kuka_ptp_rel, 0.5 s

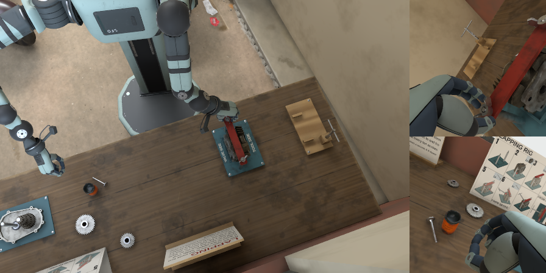R joints 106 67 55 102 27 5 -48, 537 -285 113, 0 37 -93, 100 -2 -1, 0, tips 14 33 90, 17 42 91, 6 37 57, -8 35 51. L joints 134 -5 2 114 38 -22 83, 439 323 146, -1 0 -100, 5 -100 0, 23, tips 13 -21 104, 20 -57 106, 5 -57 105, -8 -34 55. Torso joints 805. Base. Camera 879 213 1335, -31 2 -95, 12 99 -2

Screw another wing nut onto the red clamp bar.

R: PTP_REL {A1 0.06, A2 0.00, A3 0.02, A4 0.15, A5 0.08, A6 0.14, A7 0.07}
L: PTP_REL {A1 5.47, A2 3.45, A3 -5.23, A4 14.06, A5 -11.55, A6 31.52, A7 -31.21}
L: GRIP(10.1)
L: SET_thumb({thumb_x 0.8, thumb_y -6.8, thumb_z 0.0})
L: SET_index({index_x 0.0, index_y 8.3, index_z 0.1})
L: SET_middle({middle_x 0.0, middle_y 5.7, middle_z -0.3})
